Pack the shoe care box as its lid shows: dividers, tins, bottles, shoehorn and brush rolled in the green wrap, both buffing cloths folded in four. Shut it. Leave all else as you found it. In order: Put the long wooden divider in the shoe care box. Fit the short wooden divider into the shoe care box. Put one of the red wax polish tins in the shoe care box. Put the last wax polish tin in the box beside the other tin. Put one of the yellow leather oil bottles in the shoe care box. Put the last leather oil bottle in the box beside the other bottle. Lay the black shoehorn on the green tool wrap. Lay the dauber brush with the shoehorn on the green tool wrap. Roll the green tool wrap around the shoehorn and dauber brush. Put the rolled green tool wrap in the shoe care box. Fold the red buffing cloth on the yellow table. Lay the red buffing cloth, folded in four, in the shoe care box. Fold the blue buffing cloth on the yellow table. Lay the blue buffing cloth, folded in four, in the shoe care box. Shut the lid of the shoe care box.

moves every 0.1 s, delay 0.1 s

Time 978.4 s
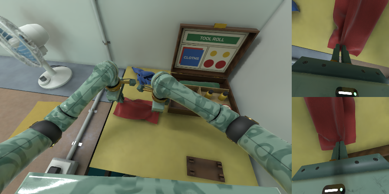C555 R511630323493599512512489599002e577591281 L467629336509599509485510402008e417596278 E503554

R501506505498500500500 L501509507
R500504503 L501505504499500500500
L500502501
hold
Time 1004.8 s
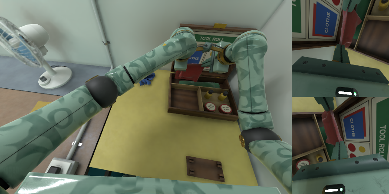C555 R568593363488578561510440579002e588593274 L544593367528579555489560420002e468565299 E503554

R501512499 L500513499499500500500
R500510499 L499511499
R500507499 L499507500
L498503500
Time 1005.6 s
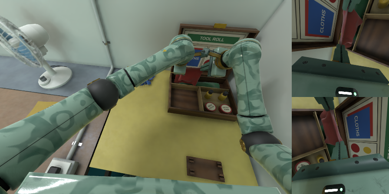C555 R569598363487579560511441580002e589595271 L544598366528579554489559420002e468567298 E503554

hold
hold
Re492503502
Re479507504
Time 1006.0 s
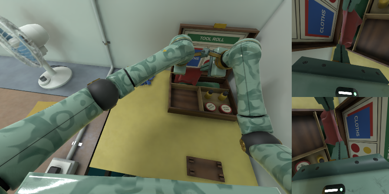C555 R569598363487579560510441580002e588595271 L544598366528579554489559420002e468567298 E503554

Re470509504 L499500500
Re468507505
R500500499e472505504
R500501499499501499500e484502503
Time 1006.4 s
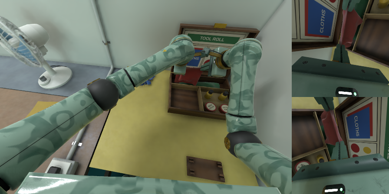C555 R569598363487579560510441580002e578598273 L544599366528579554489559420002e468567298 E503554

Re495500501
hold
hold
hold
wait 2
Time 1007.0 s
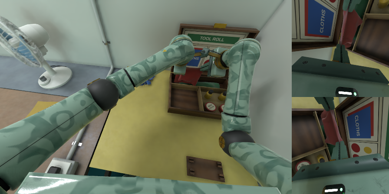C555 R569599363488579560511441580002e574599273 L544599366528579554489559420002e468567298 E503554

hold
R500501496 L499501496499500500500
R499504492499500501500 L499504492498500500500
R498507488498500501500 L498507488498500501500
R498509486497500501500 L498509485497500501500
R497510485497500500500 L498510484497499500500
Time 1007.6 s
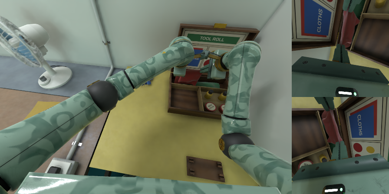C555 R568600360487580558511443581002e573601271 L544600364528580552489557419002e467569297 E503554

R497510485497500500500 L498510485497499500500
R497511485497500501500 L498511485497500501500
R497511485496500501500 L499511485496500501500
R497512486496499501500 L499511485496500500500
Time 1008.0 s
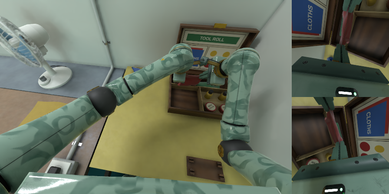C555 R568605354487582555512446583002e573604267 L543605357527583549489553416002e466574295 E503554

R498512487497499500500 L498511486496500500500
R498512487497500500500 L498512486496500501500
R498512486496500501500e494506492 L498512486497500501500
R497512486496500501500 L498512486497500501500
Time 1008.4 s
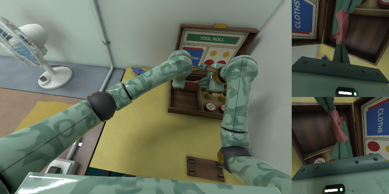C555 R567610348486585551511450586002e572606262 L542610352527586544489548413002e465578294 E503554

R498512487496500500500 L498512487496500500500
R498512488496500500500 L498512488496500500500
R498512489496500501500 L498511488496500501500
R498511489496500501500 L498511489496500501500
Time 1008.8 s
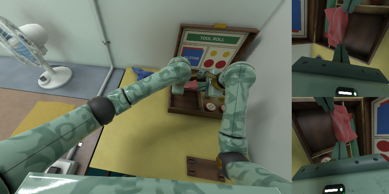C555 R566615343485588546512456589002e570608258 L542615346526588540489544411002e464581292 E503554

R498511489496500501500 L499511489495500501500
R498511489495500501500 L499511489495500501500
R499511490495500501500 L499511489496500500500
R499510490496500500500 L498511490496500500500
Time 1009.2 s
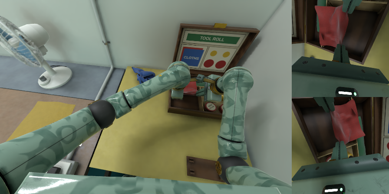C555 R565620338484590540513461591002e570610255 L541620341525591534488538408002e464583290 E503554

R498510491496499500500 L498510491496500501500
R498510491495499501500 L498509491495500501500
R499510491495500501500 L499509491495500501500
R499509492495500501500 L499509492495500501500
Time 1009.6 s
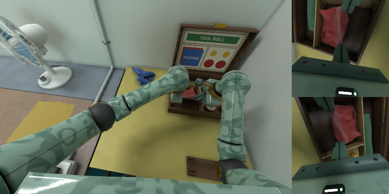C555 R565625334483592534512468594002e569610253 L541625338525593528488532406002e463585288 E503554

R499509493495500501500 L499508492495500501500
R499508493495500501500 L499508493495500500500
R499508493495500500500e494500500 L499508494495500500500
R499506495496500500500 L499506495496500501500
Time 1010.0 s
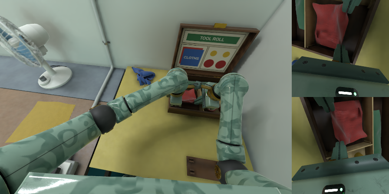C555 R564629331482594527513475596002e569611253 L540629334524595522487525404002e464586287 E503554

R499504496497500500500 L499504496497500501500
hold
hold
hold
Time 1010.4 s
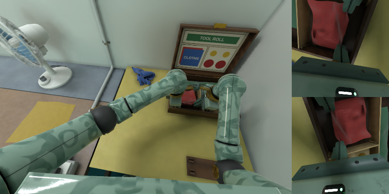C555 R564631330482596523513479597002e567611253 L540631333523596517487521403002e465586287 E503554

R500501498499500500500 L500501498499500500500
R500503497 L500503497
R499504497499500500500 L499504496499500500500
R499504497499500500500 L499504496
L499502498499499500500
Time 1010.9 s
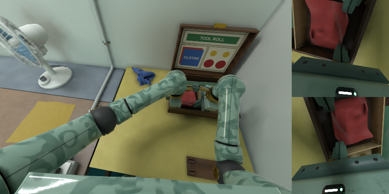C555 R564632329482596522513480597002e567611252 L540632332523596516487519403002e465587287 E503554

L500501499
R500500499
hold
hold
hold
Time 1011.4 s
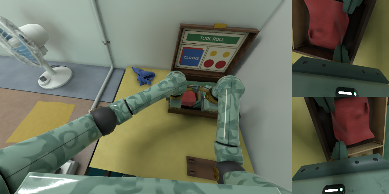C555 R564633328482596522513481597003e567611252 L540633332523596516488519403002e465587286 E503554

R500500500500500500506 L500499500500500500510
L500499500500500500507
hold
L500499499500500500497
hold
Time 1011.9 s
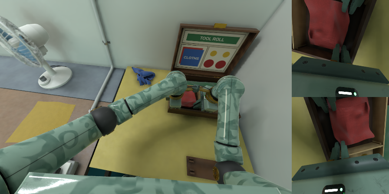C555 R564633329482596521513481597007e567611252 L540633332523596516488519403009e465587286 E503554

L499500500500500500506
L499500500
hold
R500499499500500500508 L500500499500500500507
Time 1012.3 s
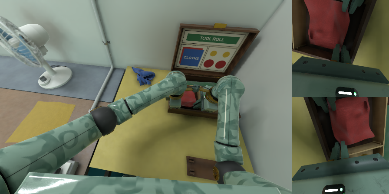C555 R564633329482596521513481597007e567611252 L540633332523596516488519403008e465587286 E503554

hold
hold
L500499500
R499498500 L500497500
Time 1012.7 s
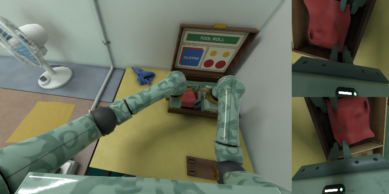C555 R564633328482596521513481597015e567611252 L540633332523596516488519403015e465587286 E503554

R500494500 L500494500
R500491500 L500492500
R500491500 L500491500
R500491500 L500490499
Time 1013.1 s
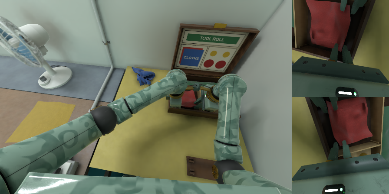C555 R564630328482596521513481597015e567611253 L540631332523596516488519403015e465587287 E503554

R500491500e502498504 L500491499
R500493499e505499503 L500493500
Re504499501
R500499500
